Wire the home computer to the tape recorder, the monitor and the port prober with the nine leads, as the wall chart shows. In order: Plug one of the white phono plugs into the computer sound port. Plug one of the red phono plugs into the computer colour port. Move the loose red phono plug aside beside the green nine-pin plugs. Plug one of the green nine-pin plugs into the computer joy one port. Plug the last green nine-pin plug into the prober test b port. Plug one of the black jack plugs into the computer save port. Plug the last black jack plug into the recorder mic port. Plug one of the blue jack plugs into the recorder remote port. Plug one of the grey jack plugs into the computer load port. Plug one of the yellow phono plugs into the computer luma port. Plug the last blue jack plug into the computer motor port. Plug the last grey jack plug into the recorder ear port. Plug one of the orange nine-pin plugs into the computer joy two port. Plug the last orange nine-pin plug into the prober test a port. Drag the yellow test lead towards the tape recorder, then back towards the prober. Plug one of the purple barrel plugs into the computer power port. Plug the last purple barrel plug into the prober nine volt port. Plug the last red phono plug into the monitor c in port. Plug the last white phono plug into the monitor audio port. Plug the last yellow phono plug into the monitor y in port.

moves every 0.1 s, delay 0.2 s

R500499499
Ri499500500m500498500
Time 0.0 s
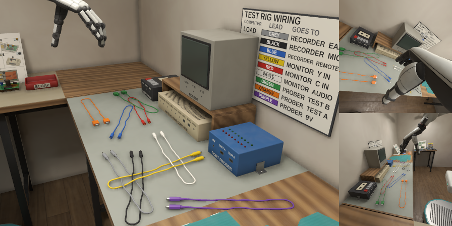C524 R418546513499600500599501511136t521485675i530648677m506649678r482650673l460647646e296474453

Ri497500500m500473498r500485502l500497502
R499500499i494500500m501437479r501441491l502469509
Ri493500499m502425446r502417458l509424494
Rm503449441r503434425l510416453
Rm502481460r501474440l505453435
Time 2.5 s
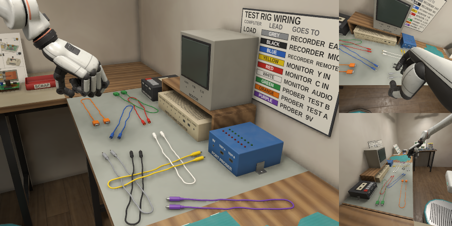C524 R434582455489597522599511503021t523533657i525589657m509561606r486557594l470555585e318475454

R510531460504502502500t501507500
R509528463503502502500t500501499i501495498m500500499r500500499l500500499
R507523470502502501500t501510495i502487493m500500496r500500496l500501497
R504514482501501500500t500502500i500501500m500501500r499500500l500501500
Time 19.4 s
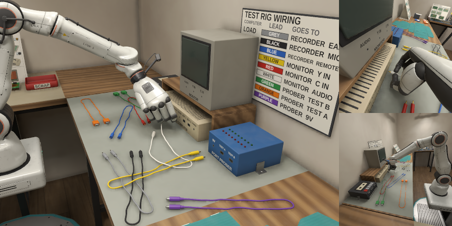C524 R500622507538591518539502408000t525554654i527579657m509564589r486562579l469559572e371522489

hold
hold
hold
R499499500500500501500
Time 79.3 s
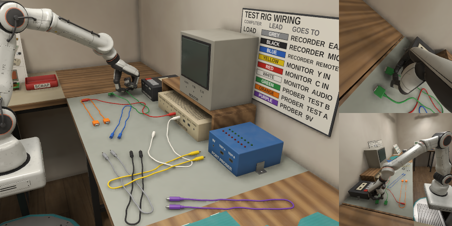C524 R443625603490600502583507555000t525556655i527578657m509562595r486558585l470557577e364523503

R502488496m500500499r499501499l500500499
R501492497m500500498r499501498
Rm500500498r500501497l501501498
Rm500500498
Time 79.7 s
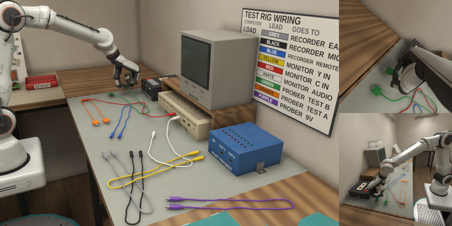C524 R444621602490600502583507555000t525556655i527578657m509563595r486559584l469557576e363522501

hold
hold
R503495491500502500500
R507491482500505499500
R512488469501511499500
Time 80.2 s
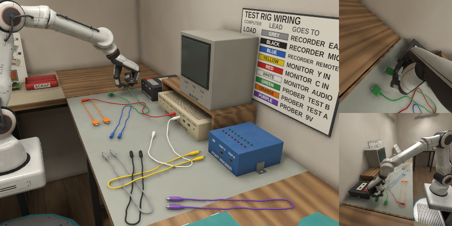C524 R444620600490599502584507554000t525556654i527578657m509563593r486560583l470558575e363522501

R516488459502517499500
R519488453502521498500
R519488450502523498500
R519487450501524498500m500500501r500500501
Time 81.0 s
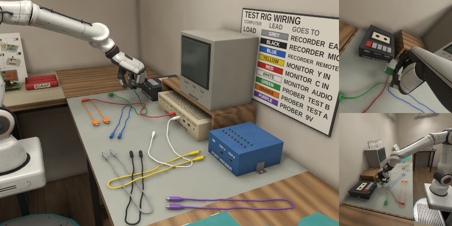C524 R460610564499599512600502499000t525557654i527577657m509562595r486559584l469557576e352518485

R520496448501524497500
R520499448501524498500
R520502449500524498500
R520506449500525498500
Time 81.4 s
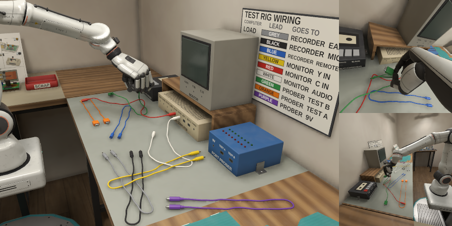C524 R468608545506599515595499468000t525557654i527577657m509562597r486558586l470557578e350518483

R520509450501524498500
R520511449501524498500m500500501
R520512451501524498500
R521513452501524498500
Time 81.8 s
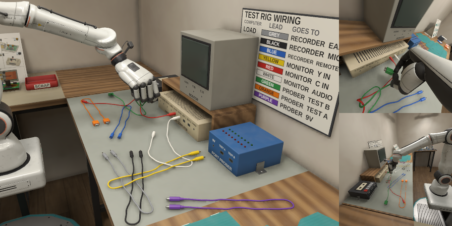C524 R478612520514598514575499434000t525557654i527577657m509562597r486558586l470557578e353518483

R522513453501524498500
R524514458501523498500
R526515465500521498500
R525515480500516498500
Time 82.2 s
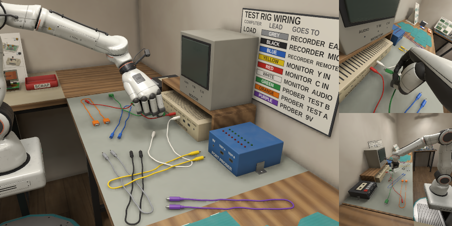C524 R486617503520597512551500414000t525557654i527577657m509562597r486558586l470557578e360519485

R523513493500510499500
R518509502
R513506504499501499500
hold
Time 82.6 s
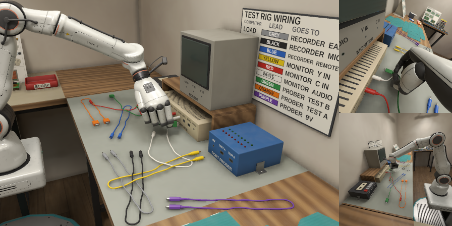C524 R498623496523597509533501406000t525557654i527577657m509562597r486558586l470557578e376524489

R501500501t500504499i500496498
Rt500505498m500500499r499500499l500500499
Ri501495497m500500498r499501498
Rt501505498i501494497m500500497l500500498
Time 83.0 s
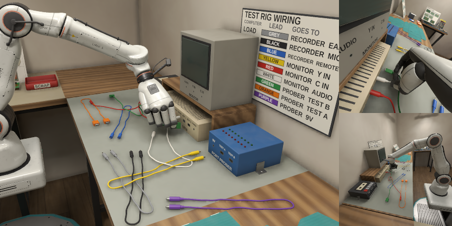C524 R499624496524597508533500406000t524557654i526577657m509562597r486558586l470557578e377524490

Rt501506497r500501498
Rm500501497r500501497l501501497
Rt501503499i501496498m500501496r500501497
Rr500501497l500501498
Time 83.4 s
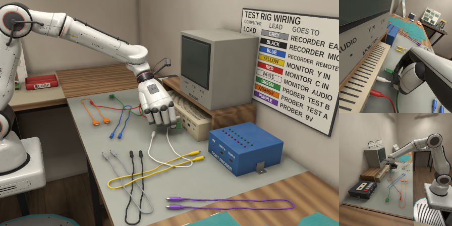C524 R499624497524597508533500406000t524557654i526577657m509563594r486559583l469558575e377524490

hold
hold
Rt500504498
hold
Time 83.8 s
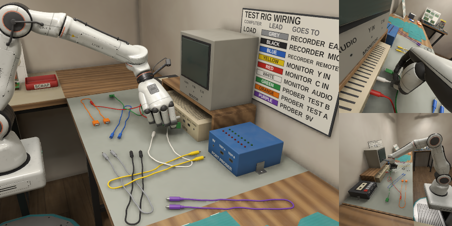C524 R499624497524597508533500406000t525557655i526577657m509563591r486560581l469559573e377524490

hold
hold
hold
hold
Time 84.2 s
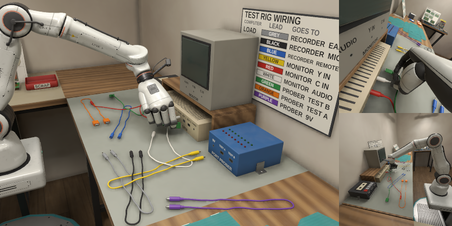C524 R499624497524597508533500406000t524557654i526577657m509563591r486560581l469559573e377524490

R496495493501500501500
R494491486501499503500
R500487476503497506500
R508489469505496509500
R513497461506496512500t501505497i501495497m500501499r500501499l501500499
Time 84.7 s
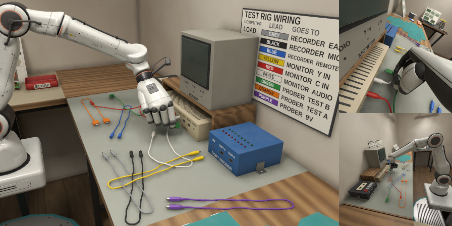C524 R498622493521597510534502406000t524557654i526577657m509563591r486560581l469559573e376524488

R514507460506495512500t500504498i500496498
R512515467505496510500
R509517477503497507500i501496498
R504516489501498504500t501505497i501495497
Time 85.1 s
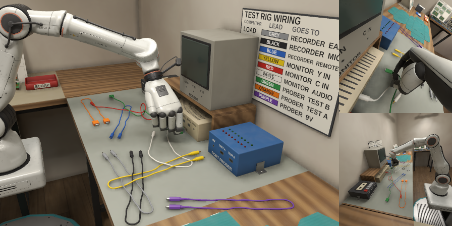C524 R503622478503598519539517409000t524557654i526577657m509564590r486561580l469559573e385527483

R501513496t501504498i501496498
R499507500500500500500
R499502500m500499501r499500501l500500501
Rm500499502
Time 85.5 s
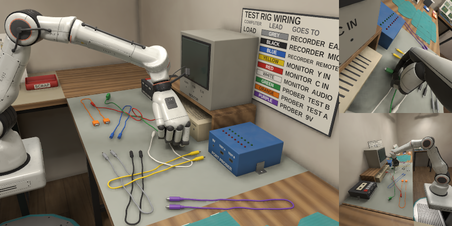C524 R504628473497598522540521411000t524557654i526577656m509564590r486561580l469559572e389529482

Rr500500501l501500502
hold
hold
hold
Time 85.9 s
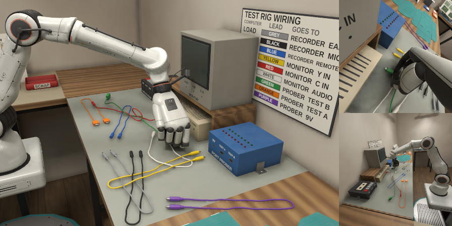C524 R504629473497598522540521411000t524557654i527577656m509563591r486561581l469559574e389529482

hold
hold
hold
hold
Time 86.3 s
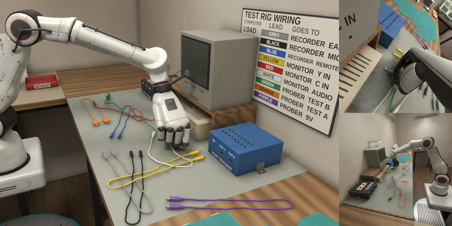C524 R504629473497598522540521411000t524557654i527577656m509563592r486561582l469559574e389529482

hold
hold
hold
Rr500499500
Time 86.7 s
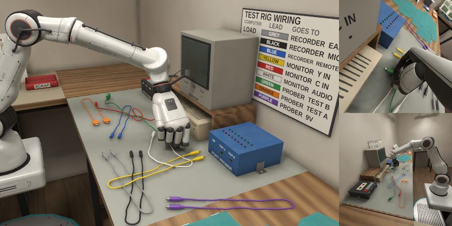C524 R504629473497598522540521411000t524557654i527577656m509563592r486561582l469559574e389529482

Rt500502499i500498499m500500502r500499502l501499501
Rt500497500i499503500m500501505l500500504
Rt500493500i499507500m500499510r500498509l500499506
Rt500492500i499507500m500499506r500499506l500499504
Rm500500503r499500505l500500504
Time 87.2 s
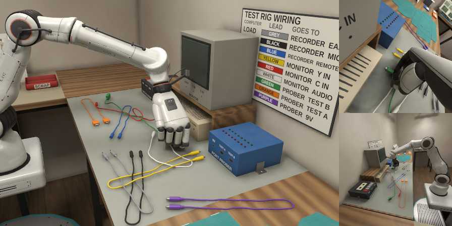C524 R504629473497598522540521411000t524554654i526580656m509563597r486559586l469558578e389529482

R499499500m500500503r500500503l500500502
Rr500500503l500500502
Rm500500503r500499502l501499501
Rm500500503r500499502l501499501
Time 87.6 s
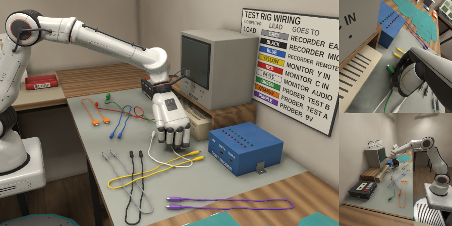C524 R504629473497598522540521411004t524548654i525585656m509562602r486558592l469557582e389529482

Rl501499501
R500499500500497500500
R501500501500495500500l500499501
R501500501500496500500
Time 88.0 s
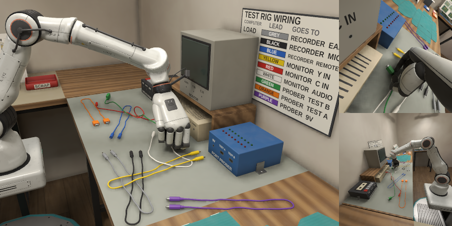C524 R504629473496598522541521411004t524548654i525585656m509562605r486557594l470556584e389529482

R501501501500498500500
hold
hold
Rt501501501
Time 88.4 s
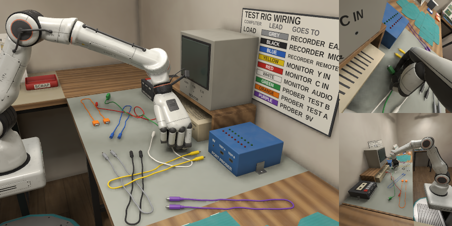C524 R505630474495598521544521413004t524548654i525585656m509562605r486557594l469555584e390530482

hold
hold
hold
hold
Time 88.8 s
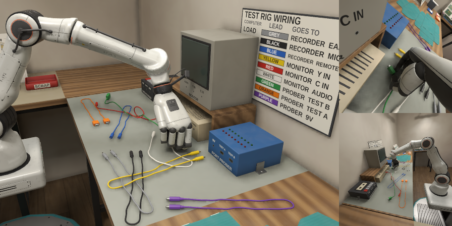C524 R505630474495598522544521413003t524549655i525585656m509562605r486557594l469555584e390530482

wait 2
R498500502497502498500i500496500
R498500503494505497500
R498499502495504497500i501495500
Rt500500499i501495500
Ri501495500
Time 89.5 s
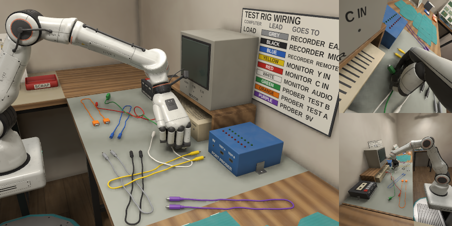C524 R505630474499599516541515410001t525549655i526581657m509562605r486557594l469555584e389529483

Ri500495500
Ri500495500
Ri500495499
Rt499501500i500499499
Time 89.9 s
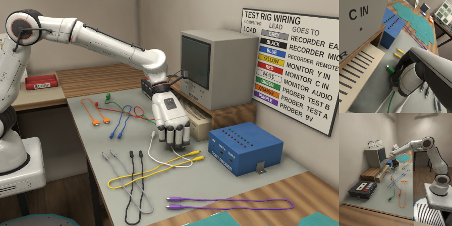C524 R505630474500599516541514410000t525549654i526576657m509562605r486557594l469555584e389529483

Rt500504499i501498498m499500498r500500498l501500499
Ri500498499m500500496r500500496l501501497
Rm500500495r500500496l501501496
Rm500500495r500500496l500501496
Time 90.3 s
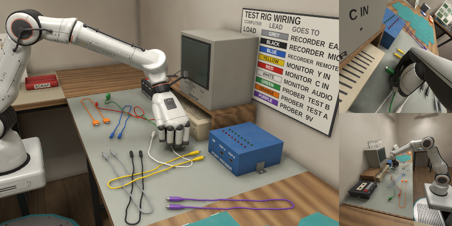C524 R505630474500599516541514410000t524550654i527574656m509562604r486557593l470556584e389529483

Rt500503499m500500496r500501497
R499500500499500500500r500501497
R498499502493500497500
R497499503486501494500
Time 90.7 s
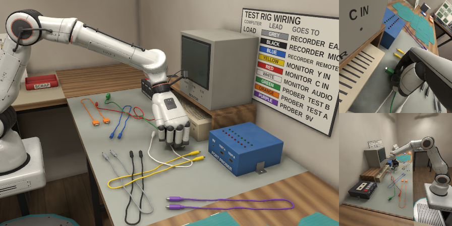C524 R505630474500599516541514410000t524550654i527573657m509562598r486558588l469557579e389529483

R497498504483501492500
R498499505483500492500
R498499505483500493500
R498499504484500493500t501504499i501497499m500500499r499501499l501500499
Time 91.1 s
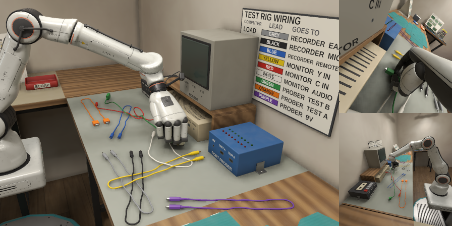C524 R505630474508600496541493409000t524550654i527573657m509562598r486558587l469557579e387529488

R498500503488500495500m500500498r499501498l501501498
R498501503493500497500m500500497
R498502503t500504499i500496498r500501498
R498502504501500500500l500500499
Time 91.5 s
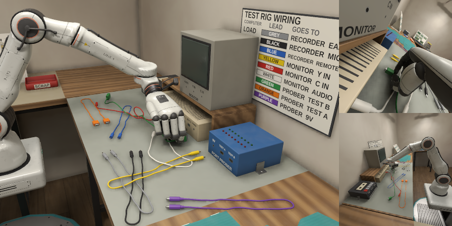C524 R505629475516596478540473412000t524551655i527573657m509562597r486558586l470557578e388529491

R499503504507500503500
R499504503512500506500
R499505502515500507500
R500504503515500507500
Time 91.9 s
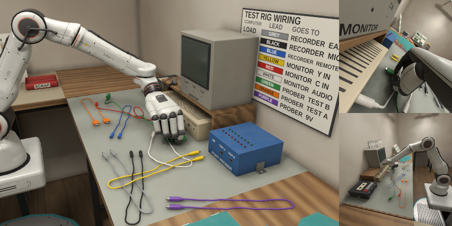C524 R504629477515597482540477411000t524552655i527574656m509562594r486559584l469558576e387529490

R501503504513500507500
R501503504512500506500
R500502503509500504500
R499501502506500502500
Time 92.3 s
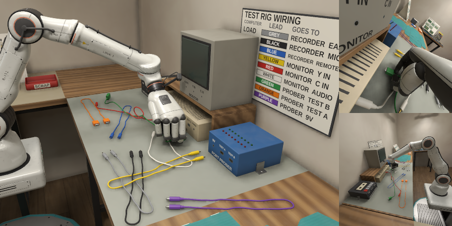C524 R504631479505600502541499409000t523551655i527573656m509562594r486559584l469558576e388529487

R499501502
hold
hold
Rt502506497i501495497
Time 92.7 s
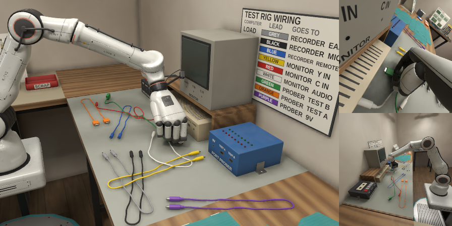C524 R504631480503600509541507409000t523551655i527573656m509562594r486559584l469558576e388529487

R499500501t502509496i502492496m500501499r500501499l501500499
R498494500t502510496i502491496m500501497r500501497l501501498
R496486501m500501496l500501497
R493477507499501495500r499501497
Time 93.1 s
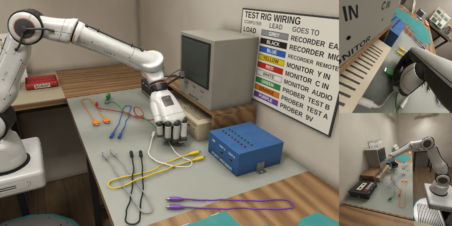C524 R504630481503600509541507409000t524552655i528572656m509563593r486560583l469558575e388529487

R490472516499501489500t502510495i501491495m500501498
R486475525499501487500
R486485529498500488500
R490499527498499492500
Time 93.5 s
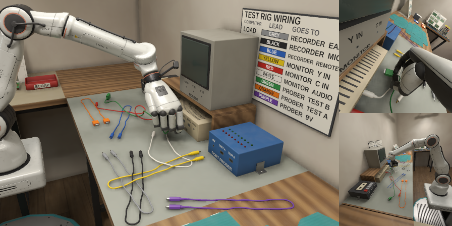C524 R501620487515599507540501408000t524552655i528572656m509564590r485561580l469559573e377524487

R495508521499499495500
R501512512
R504510506501500499500
R503505502
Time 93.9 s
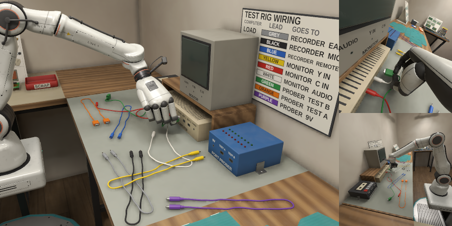C524 R499621496524597505541495409000t524552655i528572656m509564589r485561580l469559573e374523489

R500501500
hold
hold
R501499498500501499500
R503500497500503499500
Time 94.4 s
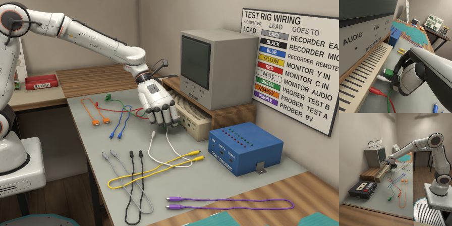C524 R500624497525597506540495409000t524552655i528572656m509564589r485561580l469559573e376524490

R503501497501503498500
R503501497501503498500
R502500497500503499500
R502500498500502499500
